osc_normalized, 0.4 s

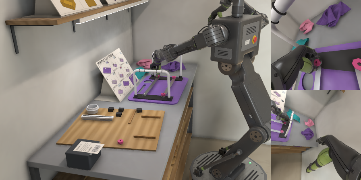R 353 -345 410, -1 0 -100, 100 -1 -1, 96, tips 15 -12 123, 21 106 124, 4 106 125, -13 107 122, -28 104 102. L 644 -14 41, -1 0 -100, -84 55 0, 5, tips 2 -31 124, 28 -59 125, 7 -45 70, -10 -42 62, -21 -41 56. Base. Camera -748 1549 742, 68 -64 -36, -70 -71 -5

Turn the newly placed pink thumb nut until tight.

[0.000, 0.000, 0.000, 0.000, 0.000, 0.000, -1.00, 0.000, 0.000, 0.000, 0.000, 0.000, 0.000, 0.000, 0.000, 0.000, 0.000, 0.000, 0.000, 0.000, 0.000, 0.000, -0.001, 0.000, -0.002, 0.000, 0.000, 0.000, 0.82, -0.062, 0.107, 0.019, 0.058, -0.093, 0.024, 0.000, 0.000, 0.000, 0.000, 0.000, 0.000, 0.000, 0.000, 0.000, 0.000, 0.000, 0.000]
